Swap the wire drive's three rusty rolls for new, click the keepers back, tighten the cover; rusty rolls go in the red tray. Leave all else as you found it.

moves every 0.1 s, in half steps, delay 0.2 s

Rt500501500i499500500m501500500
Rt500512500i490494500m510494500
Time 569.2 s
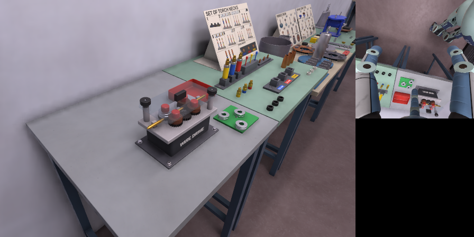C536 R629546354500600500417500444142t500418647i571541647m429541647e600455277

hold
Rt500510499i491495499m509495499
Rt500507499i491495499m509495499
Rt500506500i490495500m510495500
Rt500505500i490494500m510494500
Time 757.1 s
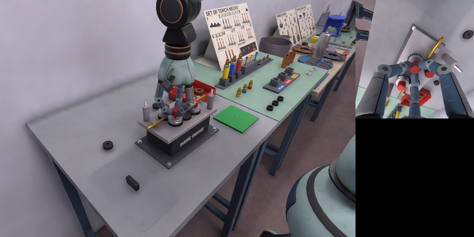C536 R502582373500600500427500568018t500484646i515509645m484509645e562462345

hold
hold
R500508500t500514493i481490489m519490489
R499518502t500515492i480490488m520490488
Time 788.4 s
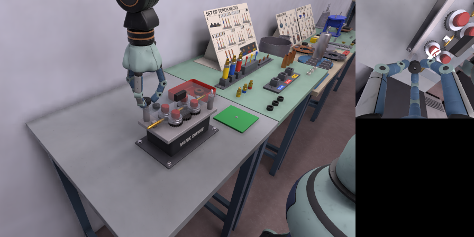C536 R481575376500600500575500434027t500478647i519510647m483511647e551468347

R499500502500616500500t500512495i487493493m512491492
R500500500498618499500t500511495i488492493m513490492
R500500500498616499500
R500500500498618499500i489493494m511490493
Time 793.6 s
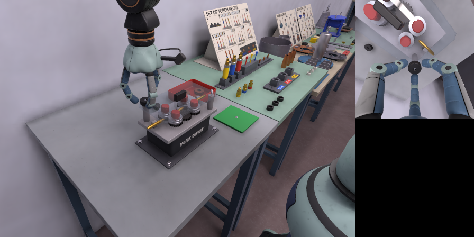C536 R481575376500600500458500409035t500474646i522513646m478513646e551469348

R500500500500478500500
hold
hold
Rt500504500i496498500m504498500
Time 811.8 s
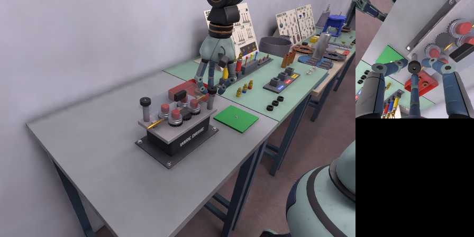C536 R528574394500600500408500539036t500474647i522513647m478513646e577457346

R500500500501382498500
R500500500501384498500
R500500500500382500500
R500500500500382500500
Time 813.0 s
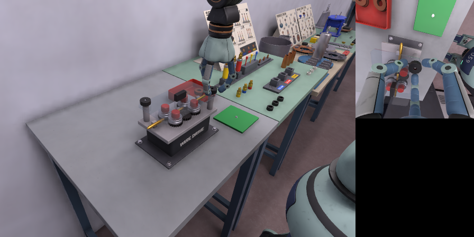C536 R528574393500600500553500415036t500474647i522513647m478513646e577457346

hold
R500500500500502500500t500506500i495497500m503498501
hold
R500500500500506500500t500506500i495497500m504497500
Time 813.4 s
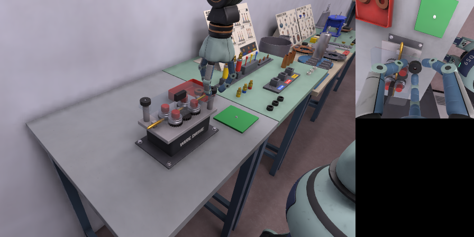C536 R528574393500600500555500416035t500474647i522513647m478513646e577457346

R500502500500516500500t500506500i499500500m505497500
R500502500500556500500t500501499m505497499
R500500500500596500500t500503499i495497498m503498499
R500500500498614499500t500507497i489494495m507495496
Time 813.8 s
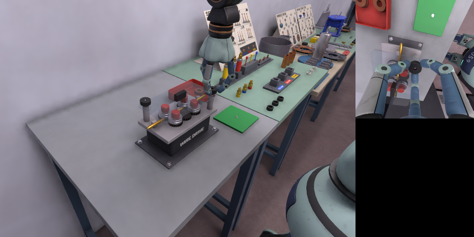C536 R528575394500600500545500411026t500481647i520511647m482511647e577457346

R502502501498616499500t500512495i485491492m511492493
R500500500500616500500t500513494i484491492m513491492
R500500500500618500500i485491493m512491493
R500500500500618500500
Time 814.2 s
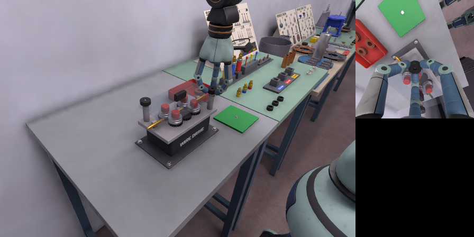C536 R528575394500600500461500408024t500481647i518510646m484511646e577457346

R500500500500616500500t500511495
R500500500500618500500
R500500500499620502500
R500500500499618502500
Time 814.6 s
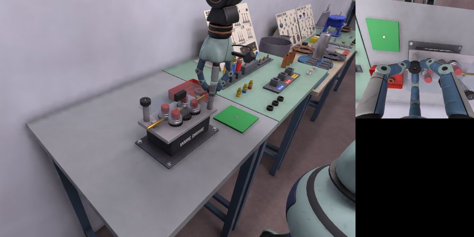C536 R528575394501600500404501472023t500481647i518510647m484511646e576457346

R500500500500618500500
R498500499500618500500
R498500499500618500500t500512495i486492493m511490494
R500500500500618500500
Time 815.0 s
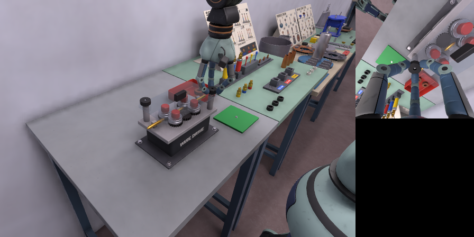C536 R528575394501600500418500558023t500481647i517510647m484510646e576457346

R500500500500618500500
R500500500501618503500
R500500500501616503500
R500500500500616500500i488491493
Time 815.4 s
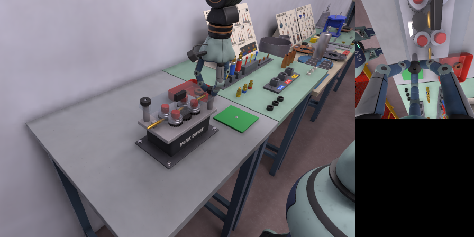C536 R528575394501600500495500600023t500481647i517510647m483510646e576457346

R498500499500618500500
R498500499500618500500
R500500500500616500500
R500500500500616500500
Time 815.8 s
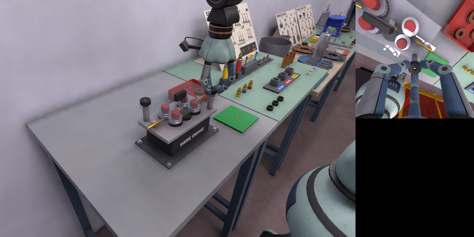C536 R528575393500600500575500566023t500481647i517510647m483510646e577457346

R500500500500618500500
R500500500500618500500
R499500502500612500500
R499500502500568500500i488490493
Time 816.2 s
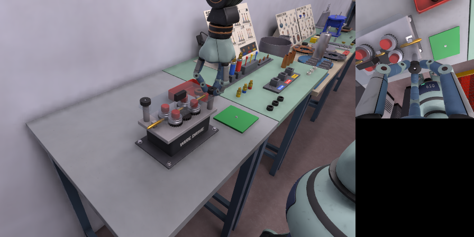C536 R528575393500600500599500485023t500481647i517510647m483510646e577457346

R500500500500524500500
hold
Rt500510495i490491494m510491494
Rt500507497i494494497m506495497
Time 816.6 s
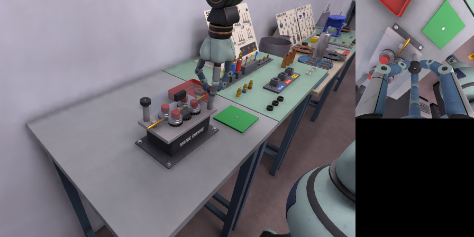C536 R528575393500600500584500445023t500481647i517510647m483510646e576457346

R499500502500496500500t500502499i498498499m502498499
R499500502500484500500t500499500i501501500m499501500
R499500502500444500500t500497500i502501500m497501500
R500500500500402500500t500495500i504501500m496502500
R500500500500384500500t500495500i505502500m496503500
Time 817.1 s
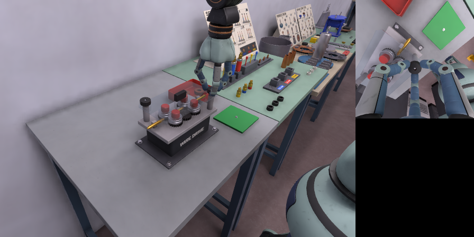C536 R528575393500600500587500450026t500480647i518511647m482510647e576457346

R500500500500382500500i503501500
R500500500500384500500m499501500
R500500500500382500500
R500500500500384500500
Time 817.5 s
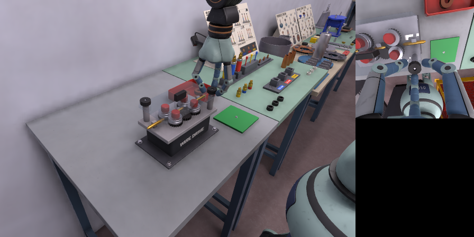C536 R528575394500600500596500528036t500474647i523513647m478513647e576457346

R500500500500384500500
R500500500500384500500
R500500500500382500500
R500500500500382500500
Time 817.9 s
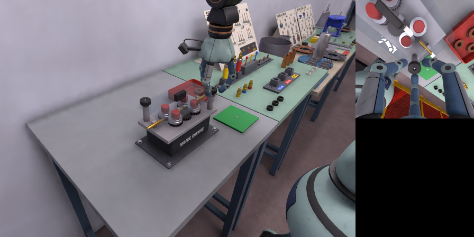C536 R528575394500600500538500592036t500474647i523513647m477513647e576457346

R500500500500384500500
R500500500500382500500
R500500500500382500500
R500500500500384500500
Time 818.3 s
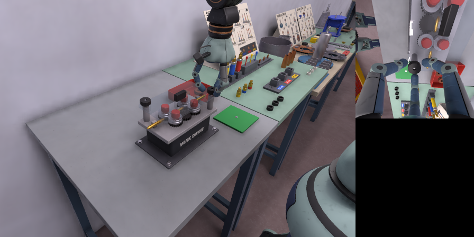C536 R528575394500600500452500588036t500474647i523513647m477513647e577457346

R500500500501384498500
R500500500501382498500
R500500500500382500500
R500500500500382500500
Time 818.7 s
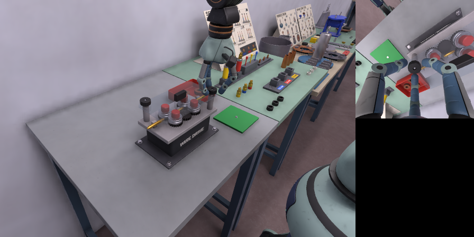C536 R528575394500600500402500518036t500474647i523513647m477513647e577457346

R500500500500382500500
R500500500500380500500
R500500500500382500500
R500500500502384501500
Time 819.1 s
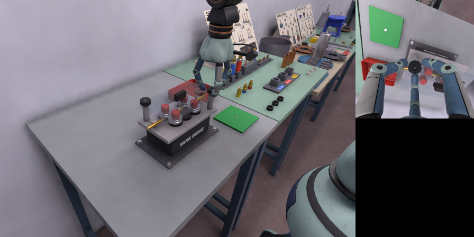C536 R528575394500600500425500434036t500474647i523513647m477513647e577457346

R500500500502384501500
R500500500501382498500
R500500500501392498500
R500500500500432500500
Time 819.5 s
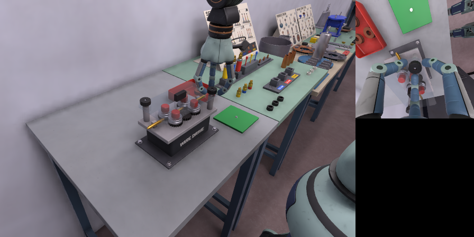C536 R528575394500600500505500400036t500474647i523513647m477513647e577457346

R500500500500476500500
hold
hold
Rt500506500i495497500m504497500
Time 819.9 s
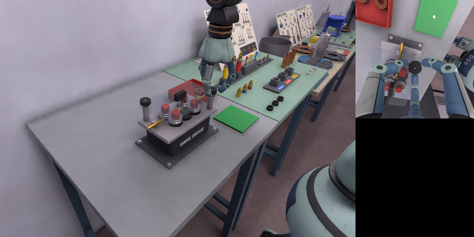C536 R528575394500600500555500416036t500474647i523513647m477513647e576457346

R500500500500502500500
R501500498500506500500t500506500i495497500m505497500
R500500500500516500500t500506500i494497500m505497500
R500500500500556500500t500501500i499500500m505497500
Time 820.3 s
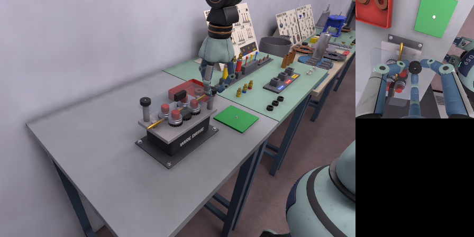C536 R528575394501600500554500416028t500479647i519511647m480511647e576457346

R500500500500596500500t500503499i495498498m503498499
R501502498499612502500t500507496i489495494m508495495
R500502500499618502500t500512494i484493492m512492492
R500500500500616500500t500513494i483493492m513491492
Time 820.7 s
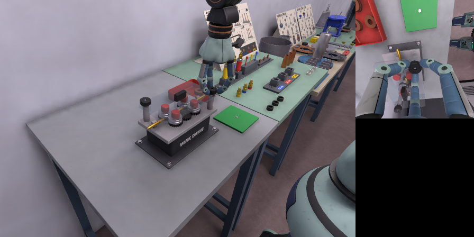C536 R528575394500600500505500400025t500479648i519509648m483510647e576457346

R498500499500616500500t500512495
R498500499500618500500
R498498499500618500500
R498498499500618500500
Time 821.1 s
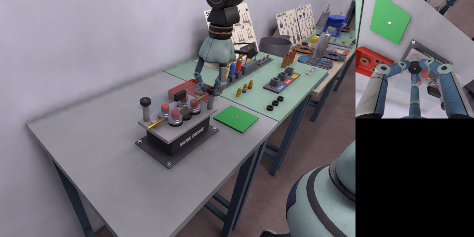C536 R528575394500600500425500434023t500481647i518508647m483510646e577457346

R499500502499616502500
R499500502499618502500i484495493
R499500502500620500500
R499500502500618500500
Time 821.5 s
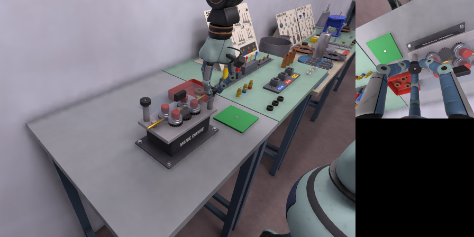C536 R528575393500600500401500516023t500481647i518508647m483510646e576457346

R499500502500616500500
R499500502499618502500
R499500502499618502500
R500500500500616500500
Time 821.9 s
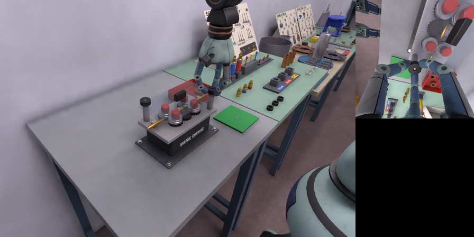C536 R528575393501600500452500588023t500480647i517508647m483510646e576457346

R500500500500616500500
R500500500500620500500
R502500501500618500500
R502500501500618500500
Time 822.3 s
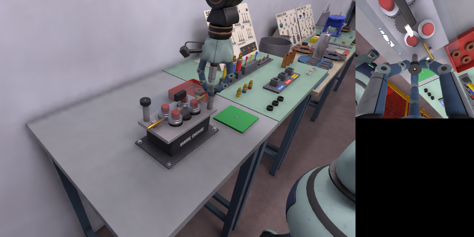C536 R528575393500600500537500593023t500481647i517509647m483510646e576457346

R500500500500618500500
R500500500500616500500
R500500500500618500500
R500500500500618500500
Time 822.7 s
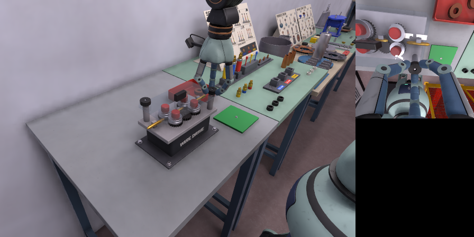C536 R528575394500600500596500528023t500481647i517509647m483510646e576457346

R500500500500610500500
R501500498500568500500
R501500498500526500500
hold
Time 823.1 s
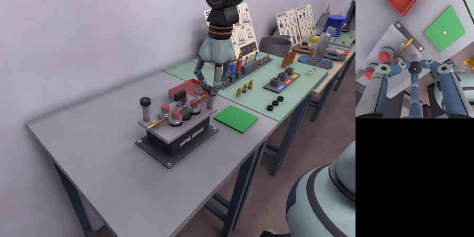C536 R528575394500600500586500449023t500481647i517509647m483510646e576457346

hold
R500500500500494500500t500508497i488496495m510493495
R500500500500482500500t500503499i496499499m504498499
R501500498500444500500t500499500i501500500m499501500
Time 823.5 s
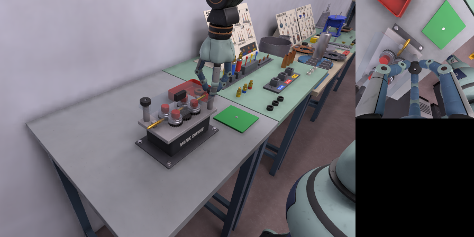C536 R528575394500600500584500445023t500481647i517509647m483510646e576457346

R501500498500406500500t500497500i503501500m498502500
R500500500500390500500t500495500i505502500m496503500
R500500500500384500500t500495499i505503499m495504499
R500500500500384500500i503502500m497502500
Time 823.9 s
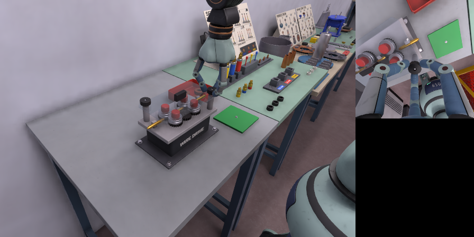C536 R528575394500600500600500493028t500478647i519511647m480511647e576457346

R500500500500384500500t500499500m499501500
R500500500500382500500
R500500500500384500500
R500500500500384500500
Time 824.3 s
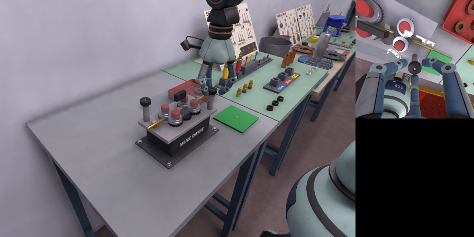C536 R528575394500600500569500573037t500474647i523513647m477513646e576457346

R500500500500386500500
R500500500500388500500
R500500500500386500500
R500500500500386500500
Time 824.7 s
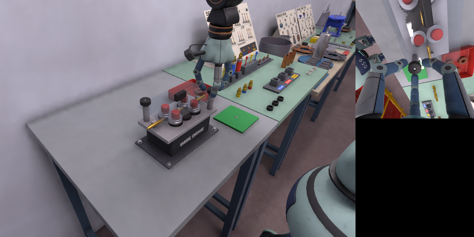C536 R528575393500600500487500599037t500474647i523513647m477513646e576457346

R500500500500384500500
R500500500502384501500
R500500500502384501500
R500500500501384498500
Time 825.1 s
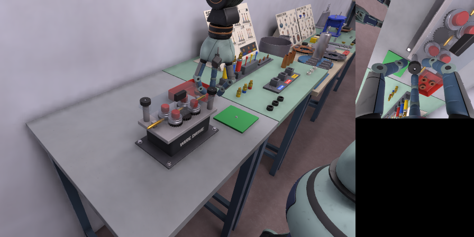C536 R528575393500600500416500555037t500474647i523513647m477513646e576457346

R499500502501386498500
R500500500500386500500
R500500500500386500500
R500500500501386498500
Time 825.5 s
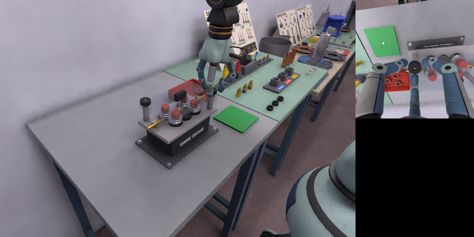C536 R528575394500600500405500470037t500474647i523513647m477513646e576457346

R500500500501390498500
R500500500500434500500
R500500500500478500500
hold
